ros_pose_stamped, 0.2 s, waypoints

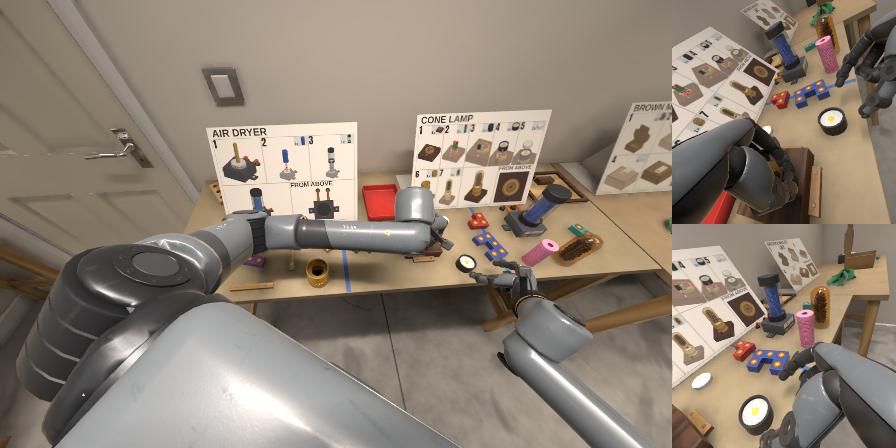R 534 -186 54, 42 57 -71, 74 -67 -10, 43, tips 17 6 123, 27 87 125, 6 44 75, -13 41 67. L 541 -22 59, -5 -6 -100, -93 37 2, 1, tips 17 -34 123, 25 -59 125, 6 -45 63, -14 -43 56. Base. Head 28 52. Camera 116 36 587, 54 29 -79, 48 -88 0
right_pose: {position: {x: 0.5342, y: -0.1856, z: 0.0536}, orientation: {x: -0.852, y: -0.357, z: -0.329, w: 0.197}}
right_gripper: {position: 0.0431}
right_thumb: {thumb_x: 0.0168, thumb_y: 0.0057, thumb_z: 0.1231}
right_index: {index_x: 0.0272, index_y: 0.0867, index_z: 0.1250}
right_middle: {middle_x: 0.0056, middle_y: 0.0440, middle_z: 0.0748}
right_ring: {ring_x: -0.0131, ring_y: 0.0405, ring_z: 0.0670}
left_pose: {position: {x: 0.5407, y: -0.0218, z: 0.0587}, orientation: {x: 0.561, y: -0.827, z: 0.010, w: 0.037}}
left_gripper: {position: 0.0012}
left_thumb: {thumb_x: 0.0167, thumb_y: -0.0342, thumb_z: 0.1231}
left_index: {index_x: 0.0246, index_y: -0.0590, index_z: 0.1248}
left_middle: {middle_x: 0.0056, middle_y: -0.0448, middle_z: 0.0634}
left_ring: {ring_x: -0.0135, ring_y: -0.0427, ring_z: 0.0563}
base: {forward: 0.0000, left: 0.0000, turn_left: 0.000}
head: {pan: 0.496, tilt: 0.905}

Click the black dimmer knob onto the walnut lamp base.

right_pose: {position: {x: 0.5342, y: -0.1855, z: 0.0536}, orientation: {x: -0.852, y: -0.357, z: -0.329, w: 0.197}}
right_gripper: {position: 0.0429}
right_thumb: {thumb_x: 0.0169, thumb_y: 0.0058, thumb_z: 0.1231}
right_index: {index_x: 0.0271, index_y: 0.0867, index_z: 0.1249}
right_middle: {middle_x: 0.0056, middle_y: 0.0443, middle_z: 0.0748}
right_ring: {ring_x: -0.0131, ring_y: 0.0404, ring_z: 0.0673}
left_pose: {position: {x: 0.5412, y: -0.0227, z: 0.0535}, orientation: {x: 0.561, y: -0.827, z: 0.010, w: 0.037}}
left_gripper: {position: 0.0000}
left_thumb: {thumb_x: 0.0187, thumb_y: -0.0432, thumb_z: 0.1211}
left_index: {index_x: 0.0236, index_y: -0.0480, index_z: 0.1208}
left_middle: {middle_x: 0.0056, middle_y: -0.0449, middle_z: 0.0634}
left_ring: {ring_x: -0.0134, ring_y: -0.0427, ring_z: 0.0563}
